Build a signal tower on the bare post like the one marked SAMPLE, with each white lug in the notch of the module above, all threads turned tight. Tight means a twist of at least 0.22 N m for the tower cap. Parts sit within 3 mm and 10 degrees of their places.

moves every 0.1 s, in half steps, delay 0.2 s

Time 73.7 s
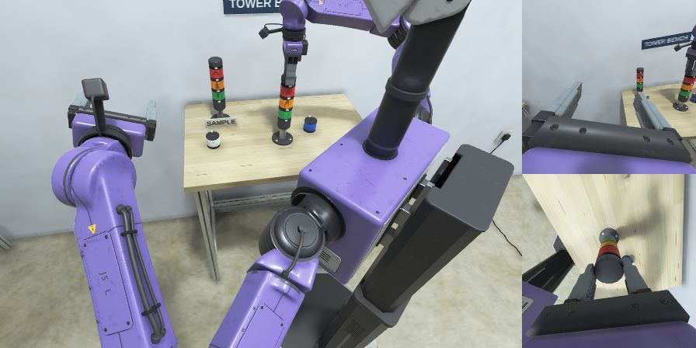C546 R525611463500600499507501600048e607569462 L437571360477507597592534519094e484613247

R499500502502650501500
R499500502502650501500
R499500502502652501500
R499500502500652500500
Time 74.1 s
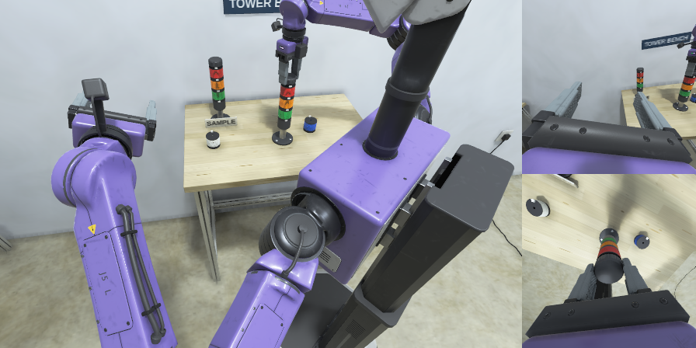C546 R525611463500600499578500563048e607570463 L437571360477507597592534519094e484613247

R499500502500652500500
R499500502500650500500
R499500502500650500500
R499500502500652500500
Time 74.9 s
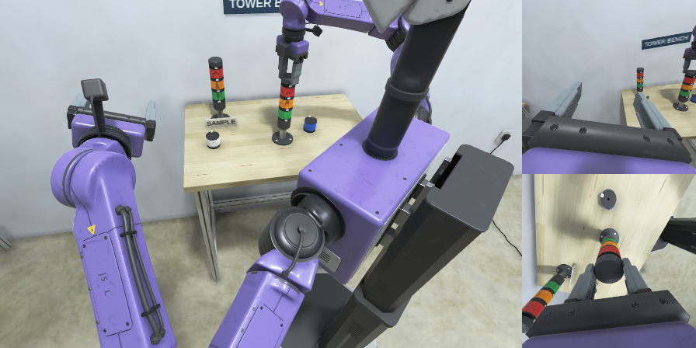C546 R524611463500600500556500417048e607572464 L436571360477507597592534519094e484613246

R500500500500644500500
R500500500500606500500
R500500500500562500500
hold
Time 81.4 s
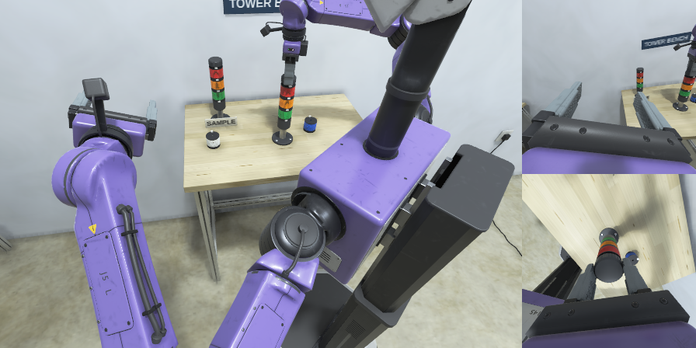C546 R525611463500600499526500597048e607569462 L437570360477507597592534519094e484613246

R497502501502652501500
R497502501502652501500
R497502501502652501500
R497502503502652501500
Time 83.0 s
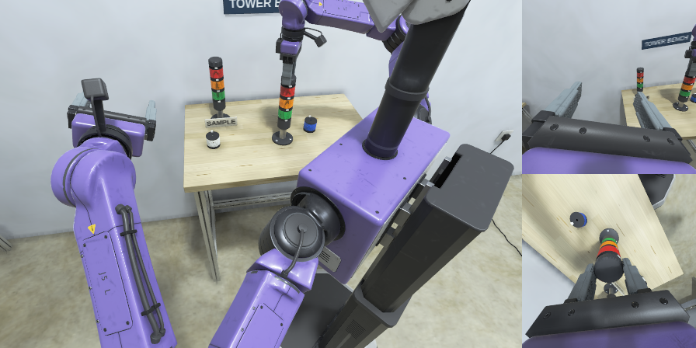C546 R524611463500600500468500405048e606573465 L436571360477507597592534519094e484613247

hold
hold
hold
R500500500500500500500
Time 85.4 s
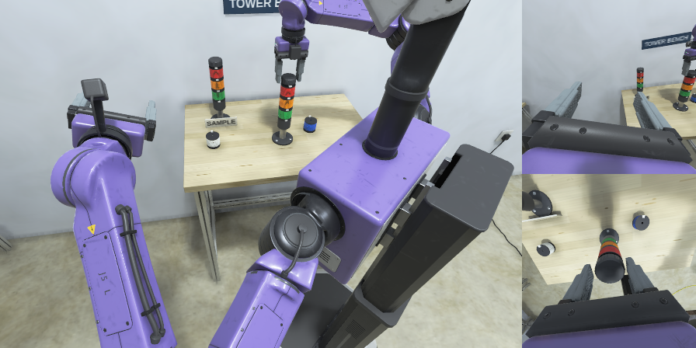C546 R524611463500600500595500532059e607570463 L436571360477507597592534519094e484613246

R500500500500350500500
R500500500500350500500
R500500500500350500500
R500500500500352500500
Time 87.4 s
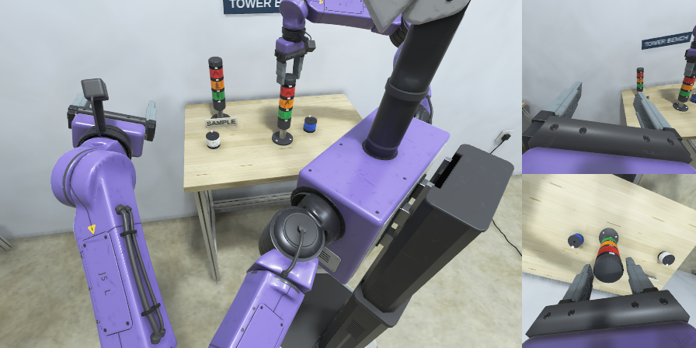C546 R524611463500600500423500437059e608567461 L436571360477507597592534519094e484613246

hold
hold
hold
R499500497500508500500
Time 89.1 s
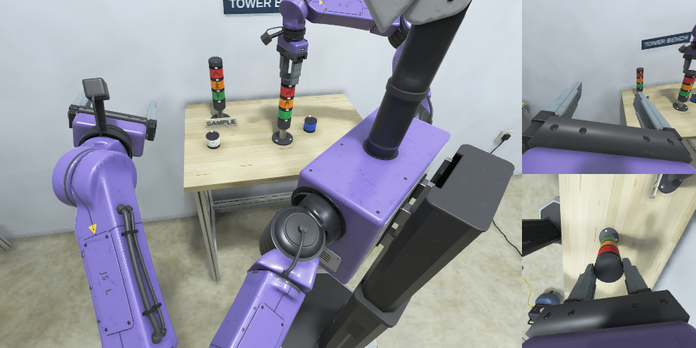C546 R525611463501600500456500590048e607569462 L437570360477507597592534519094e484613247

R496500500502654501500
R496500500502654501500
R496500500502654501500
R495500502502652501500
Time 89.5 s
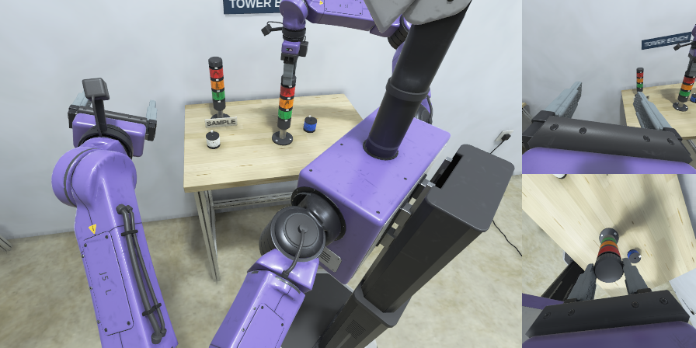C546 R525611463500600499536500593048e607569462 L437570360477507597592534519094e484613246

R495500502502652501500
R495500502502652501500
R497500503502652501500
R497500503502652501500
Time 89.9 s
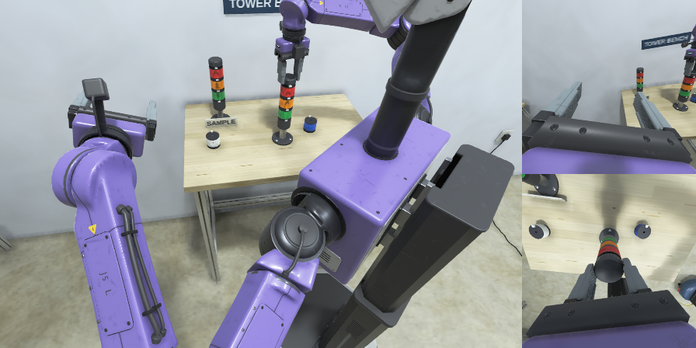C546 R525611462500600499593500537048e607570463 L437570360477507597592534519094e484613246

R497500503500652500500
R497500501500652500500
R497500501500654500500
R499500502500654500500e497512507
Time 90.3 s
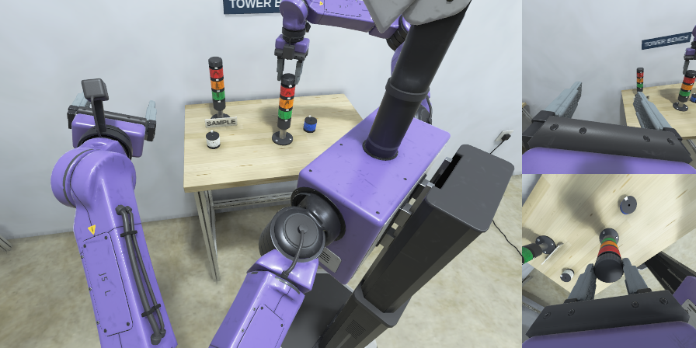C546 R524611462500600500590500457048e607571463 L437571360477507597592534519094e484613246

R499500502500654500500
R499500502500652500500
R500502500500644500500
R500500500500606500500
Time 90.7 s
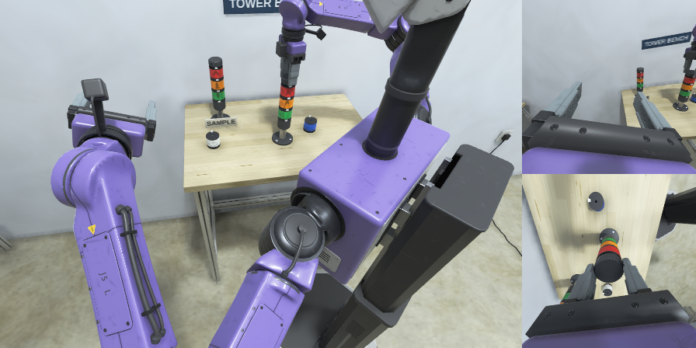C546 R524611463500600500529500404048e607572464 L436571360477507597592534519094e484614246

hold
hold
hold
hold
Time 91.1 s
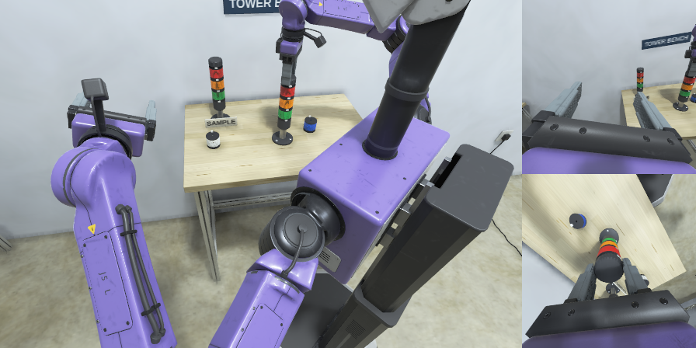C546 R524611463500600500466500406048e606573465 L436571360477507597592534519094e484613247

hold
R498500499500490500511
R498500499500472500500
R500500500500436500500
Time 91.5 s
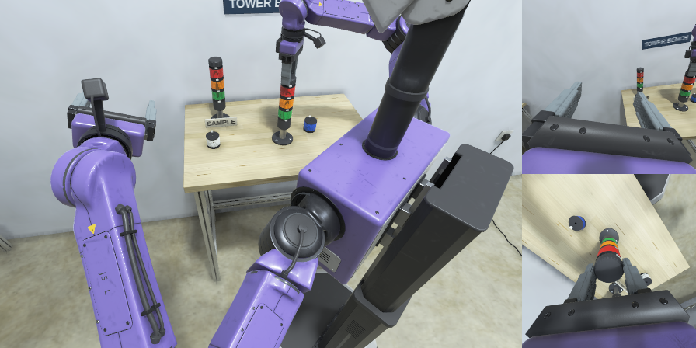C546 R524611463500600500463500407048e606573465 L436571360477507597592534519094e484614247

R500500500500398500500
R500500500500372500500
R500500500500358500500
R500500500500354500500
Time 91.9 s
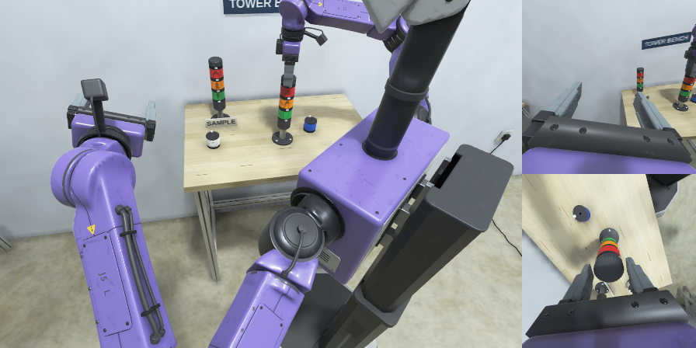C546 R524611463500600500499500400059e607573464 L436571360477507597592534519094e484614247

R500500500500352500500
R500498500500352500500
R500498500500352500500
R500498500500352500500
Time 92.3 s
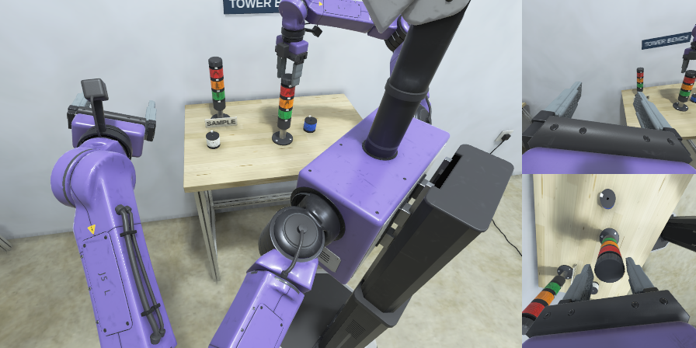C546 R524612463500600500570500429059e607572464 L436571360477507597592534519094e484614247

R500500500500352500500
R500500500500352500500
R500500500500352500500
R502498501500354500500
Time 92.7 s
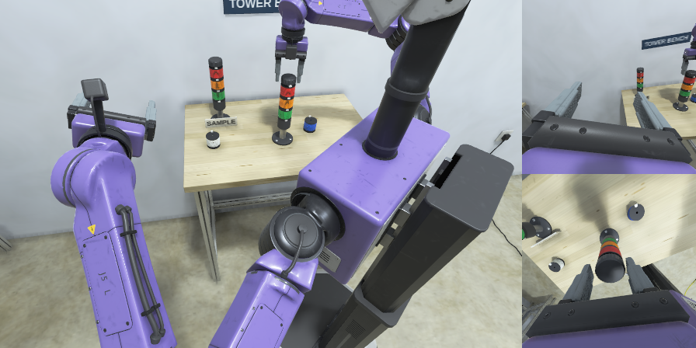C546 R524611463500600500600500502059e607571463 L436571360477507597592534519094e484614247

R502500501500354500500
R502500501500352500500
R500500500500352500500
R500500500500352500500
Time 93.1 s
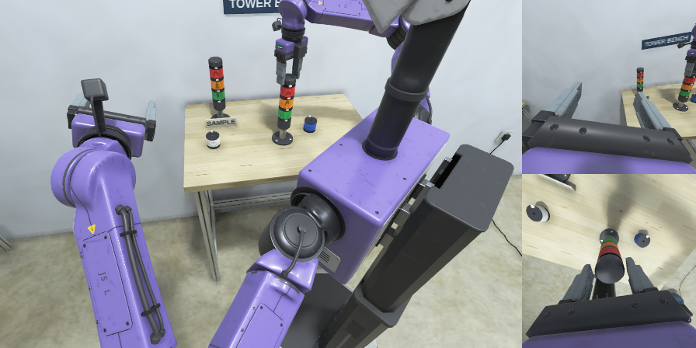C546 R524611463500600500568500573059e607570462 L436571360477507597592534519094e484614247

R500500500500352500500
R500500500500352500500
R500500500500352500500
R500500500500352500500
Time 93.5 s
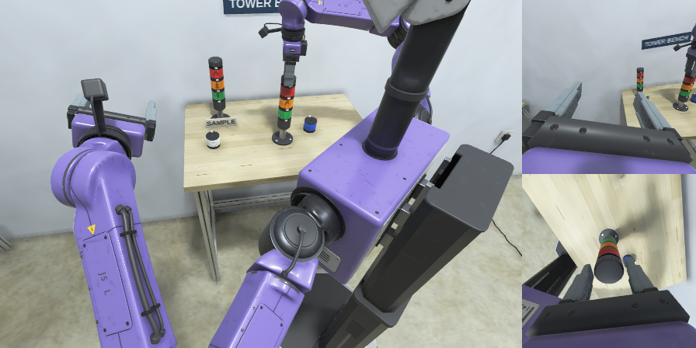C546 R524611463500600500494500600059e607569462 L436571360477507597592534519094e484614247

R500500500500352500500
R500498500500352500500
R500498500500352500500
R501500498500352500500
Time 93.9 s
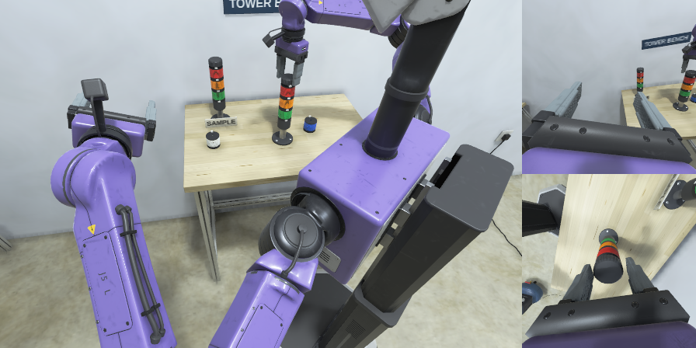C546 R524611463500600500424500565059e607568461 L436571360477507597592534519094e484614247

R501500498500352500500
R500500500501352498500
R500500500501360498500
R500500500501398498500
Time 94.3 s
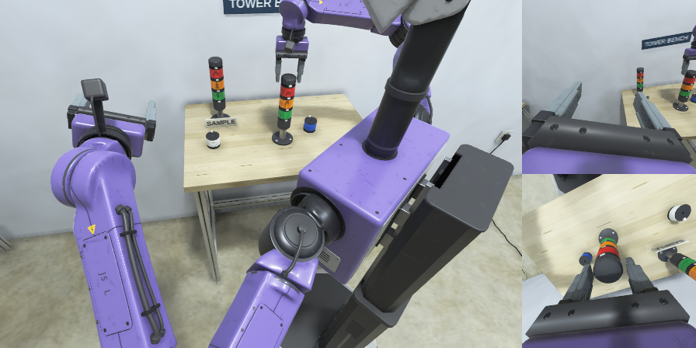C546 R524611463500600500401500489059e608568461 L436571360477507597592534519094e484614247

R500500500500442500500
R500500500500476500500
hold
hold
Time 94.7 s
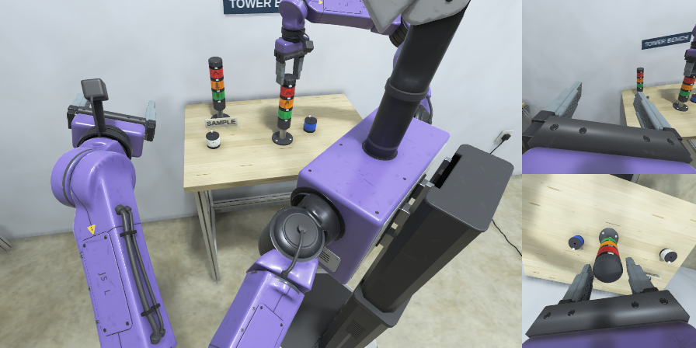C546 R524611463500600500420500440059e607567461 L436571360477507597592534519094e484614247

hold
R500500500500500500475
hold
hold
hold
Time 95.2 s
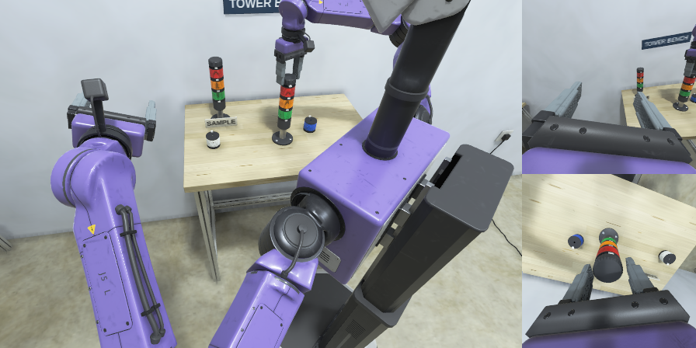C546 R524611463500600500421500439051e607567461 L436571360477507597592534519094e484614247

R499500497500506500500
R499500497500542500500
R499500497500582500500
R499500497500614500500
R499500497499630502500
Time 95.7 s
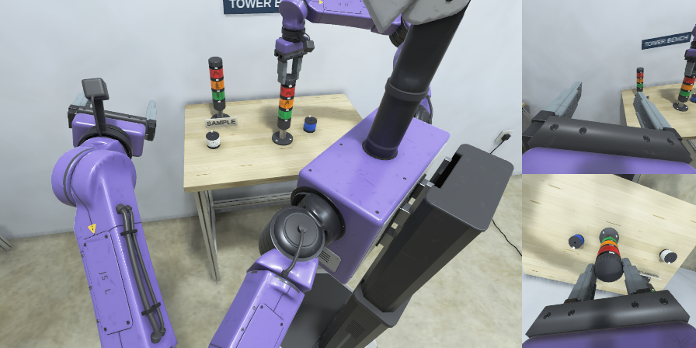C546 R524611463500600501418500442048e607567461 L437571360477507597592534519094e484614247

R499500497499636502500
R497500497499638502500e499508506
R497500497499638502500
R497500497499638502500
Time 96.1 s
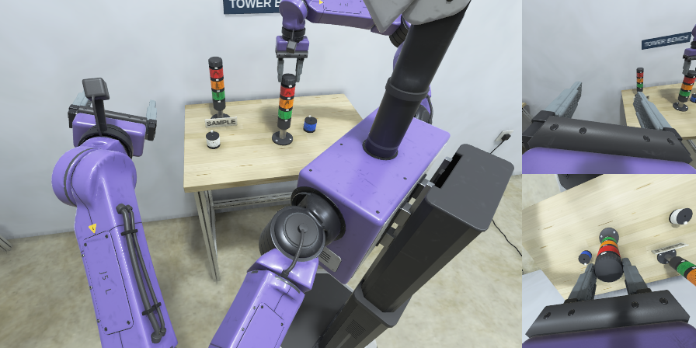C546 R525611463500600500400500503048e607567461 L437571360477507597592534519094e484614247

R497500497499638502500
R494500498501638503500
R494500498501638503500
R494500498501636503500
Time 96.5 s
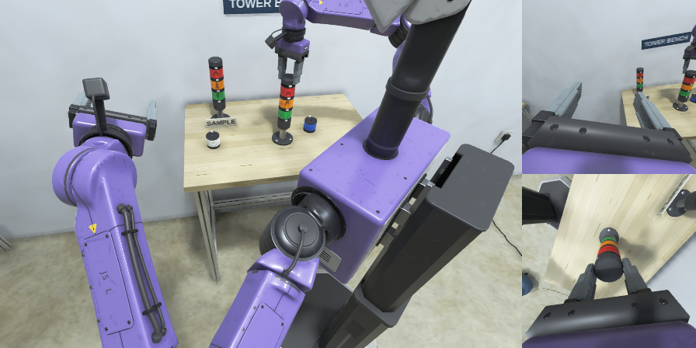C546 R525611463501600500429501570048e607568461 L437570360477507597592534519094e484613247

R494500499501638503500
R494500499502632501500
R494500499502610501500
R494500499502584501500
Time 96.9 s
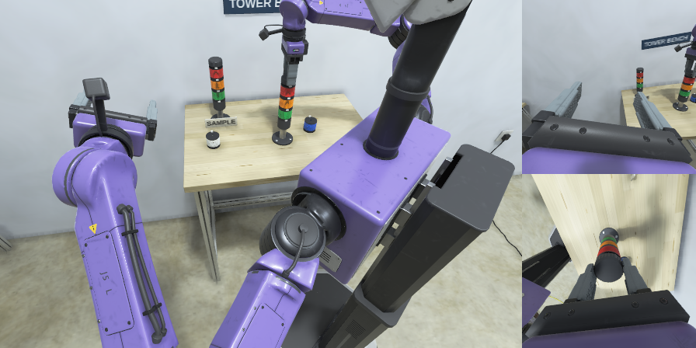C546 R525611463501600499495501600048e607569462 L437570360477507597592534519094e484613246

R496500500502562501500
R495500502502552501500
R495500502502548501500
R495500502502552501500
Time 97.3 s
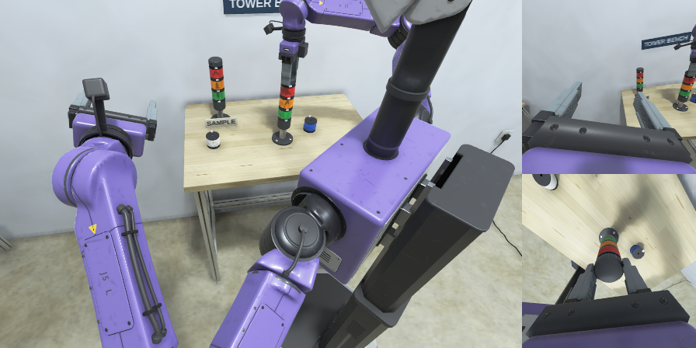C546 R525611463501600499546500589048e607569462 L437570360477507597592534519094e484613246

R495500502502574501500
R495500502502598501500
R495500502502608501500
R495500502502604501500
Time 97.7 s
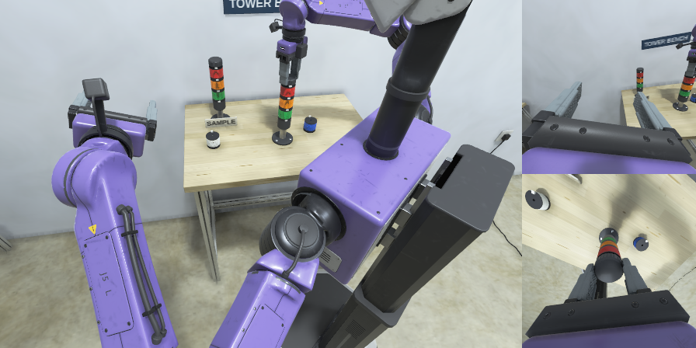C546 R525612462501600499569500572048e607569462 L437570360477507597592534519094e484613246

R495500502502596501500
R497500503502592501500
R497500503502590501500e498508506
R497500503502590501500
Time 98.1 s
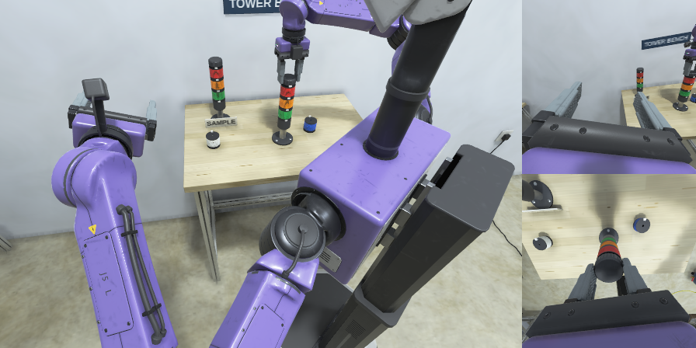C546 R525612462500600499597500525048e607570463 L437570360477507597592534519094e484613246

R497500503502590501500
R497500503502590501500
R497500503502590501500
R497500501500588500500
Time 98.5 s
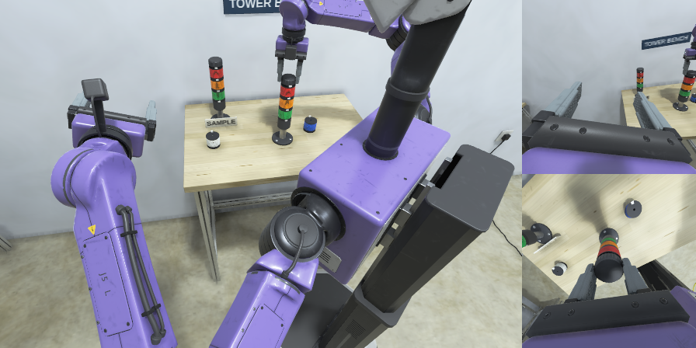C546 R524612462500600499597500477048e607571463 L437571360477507597592534519094e484613246

R499500502500574500500
R500500500500490500500
hold
hold
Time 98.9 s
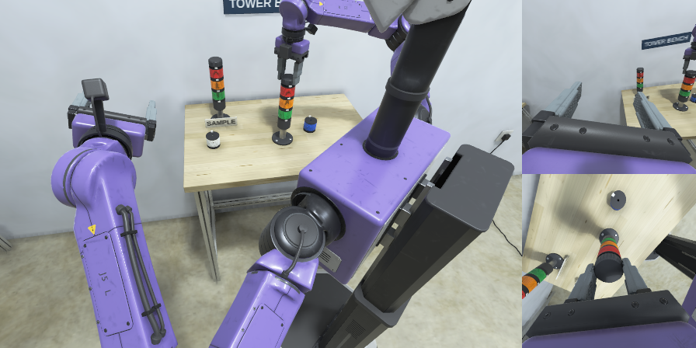C546 R524612463500600500576500435048e607571464 L437571360477507597592534519094e484613246

hold
hold
R498500499500496500528
hold
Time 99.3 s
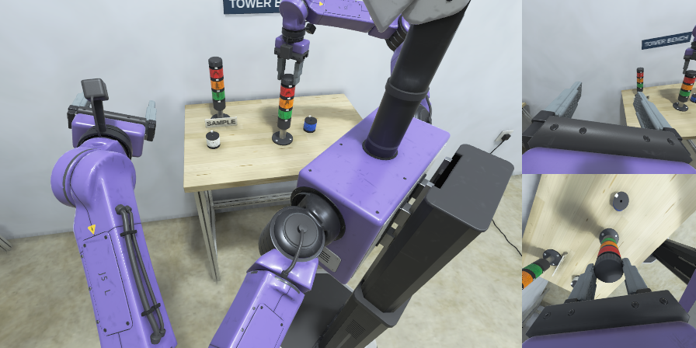C546 R524612462500600500585500447048e607571464 L436571360477507597592534519094e484613246

hold
hold
R502498501
R502484501
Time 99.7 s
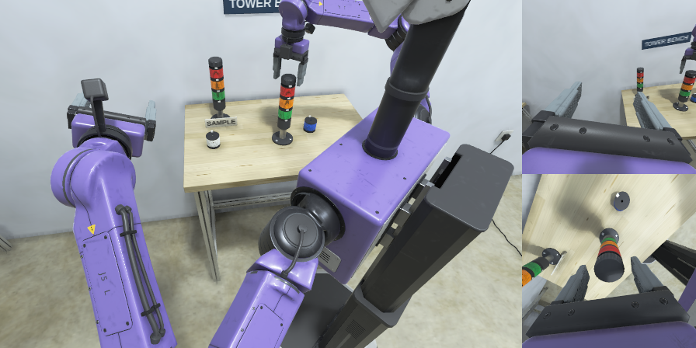C546 R524612462500600500586500449076e607571463 L436571360477507597592534519094e484613246

R503466499
R506440496
R511420489
R526406479
R543404466
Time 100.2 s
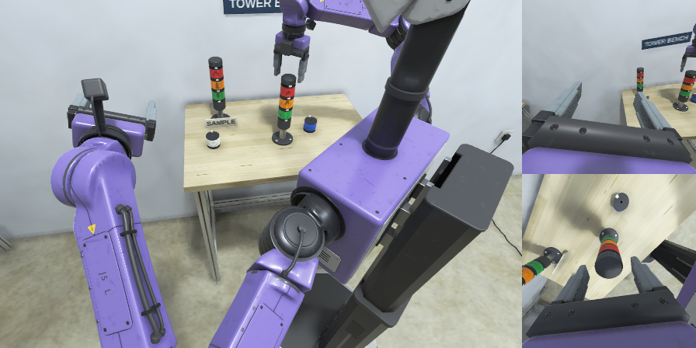C546 R525607462500600500586500449076e607569462 L436571360477507597592534519094e484613246

R556422456
R562444452
R553470457
R540486467
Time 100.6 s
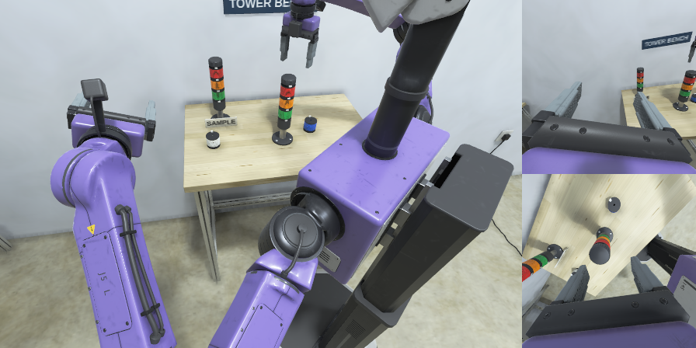C546 R530593458500600500586500449076e610564458 L436571360477507597592534519094e484613246

R524496480
hold
hold
hold
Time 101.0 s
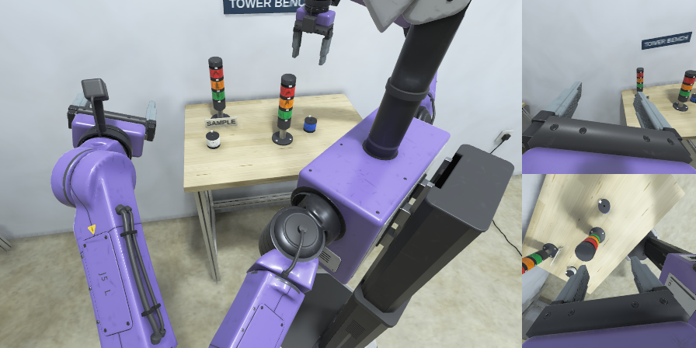C546 R537589452500600500586500449076e616564456 L437571360477507597592534519094e484613246

hold
hold
hold
hold
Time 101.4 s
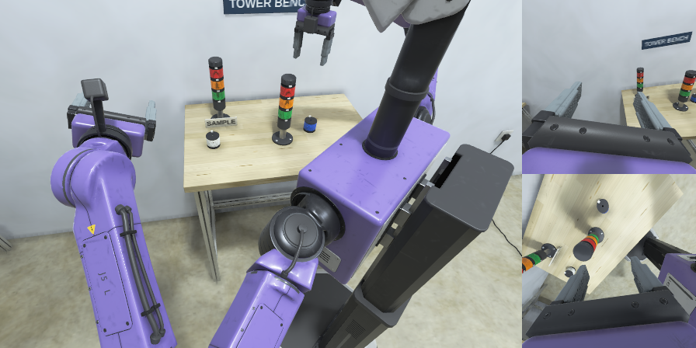C546 R538589452500600500586500449076e616564456 L436571360477507597592534519094e484613246

hold
hold
hold
hold
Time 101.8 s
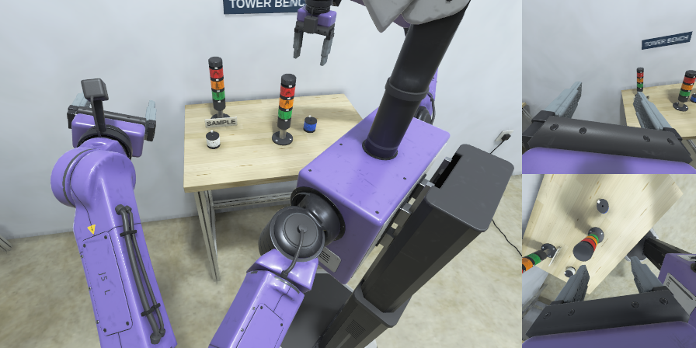C546 R538589452500600500586500449076e616564456 L436571360477507597592534519094e484613246

done
